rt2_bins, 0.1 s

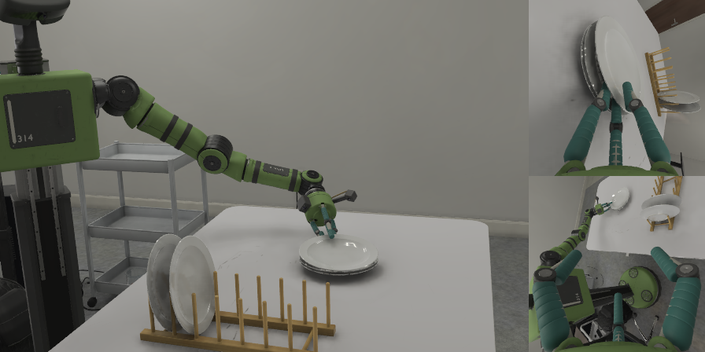R 479 -131 464, -2 82 -57, 96 -13 -23, 102. L 475 617 44, 88 -27 -39, 37 -13 92, 20. Camera 1728 -178 598, -87 43 -25, 45 89 -4

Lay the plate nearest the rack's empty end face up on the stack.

0 128 128 128 128 128 128 0 128 128 129 128 130 128 205
